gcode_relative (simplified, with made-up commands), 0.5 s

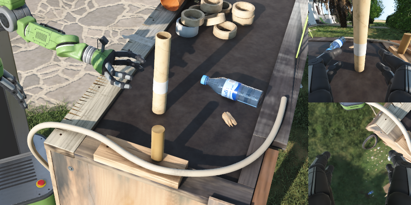R 657 31 280, 0 0 -100, 10 99 0, 126, tips 18 -74 147, 18 74 147, -18 74 147, -18 -74 147. L 474 477 130, 70 70 -14, 71 -71 0, 82, tips 18 49 146, 18 -49 147, -18 -49 147, -18 49 147. Camera 1517 66 980, -68 32 -66, 39 92 4

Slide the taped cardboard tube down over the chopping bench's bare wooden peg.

T2 G91 G1 X20.1 Y19.5 Z-1.7 A0.0 B0.0 C0.0 S72.2
T2 M100 (thumb) 0.0 -5.9 0.0
T2 M100 (index) 0.0 6.2 0.0
T2 M100 (middle) 0.0 6.2 0.0
T2 M100 (ring) 0.0 -6.2 0.0
